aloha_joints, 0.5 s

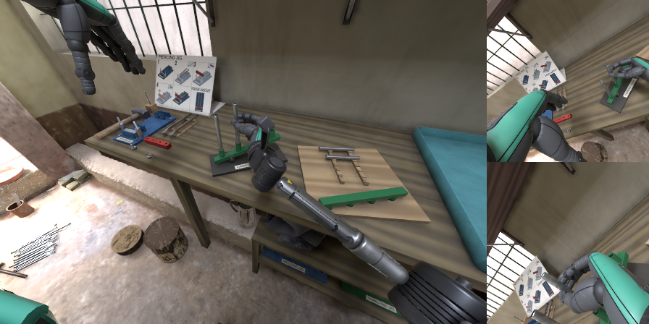R joints 52 11 -59 99 -28 -48 152, 608 137 1016, 53 85 -1, 85 -53 1, 8, tips 15 35 124, 24 58 126, 6 58 125, -11 43 56, -22 42 51. L joints 129 76 -74 113 91 -98 37, 439 312 1181, 0 0 -100, -100 0 0, 96, tips 15 12 123, 21 -106 124, 4 -106 125, -13 -107 122, -28 -104 102. Torso joints 204. Base. Camera 164 19 1258, 73 18 -66, 20 -98 -4
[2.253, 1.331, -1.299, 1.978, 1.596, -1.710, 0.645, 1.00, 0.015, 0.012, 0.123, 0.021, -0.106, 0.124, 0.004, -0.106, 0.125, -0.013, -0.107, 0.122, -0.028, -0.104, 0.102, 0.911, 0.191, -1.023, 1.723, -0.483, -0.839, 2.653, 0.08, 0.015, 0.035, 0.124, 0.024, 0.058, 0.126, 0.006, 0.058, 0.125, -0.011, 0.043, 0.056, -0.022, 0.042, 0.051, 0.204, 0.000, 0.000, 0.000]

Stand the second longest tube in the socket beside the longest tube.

[2.253, 1.331, -1.299, 1.978, 1.596, -1.710, 0.645, 1.00, 0.015, 0.012, 0.123, 0.021, -0.106, 0.124, 0.004, -0.106, 0.125, -0.013, -0.107, 0.122, -0.028, -0.104, 0.102, 0.886, 0.189, -1.025, 1.709, -0.519, -0.819, 2.672, 0.00, 0.016, 0.050, 0.119, 0.022, 0.051, 0.123, 0.006, 0.051, 0.122, -0.011, 0.043, 0.056, -0.021, 0.041, 0.051, 0.204, 0.000, 0.000, 0.000]
